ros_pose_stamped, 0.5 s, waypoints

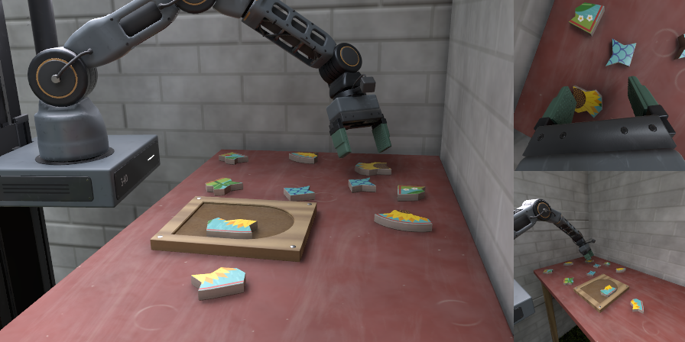R 663 36 924, 25 -47 -85, -88 -47 0, 84. Camera 563 -967 1176, -12 95 -29, 99 11 -3
pose: {position: {x: 0.6630, y: 0.0360, z: 0.9239}, orientation: {x: 0.825, y: -0.492, z: 0.237, w: 0.144}}
gripper: {position: 0.0842}

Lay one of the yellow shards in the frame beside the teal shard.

pose: {position: {x: 0.6874, y: 0.0740, z: 0.9101}, orientation: {x: 0.796, y: -0.538, z: 0.232, w: 0.154}}
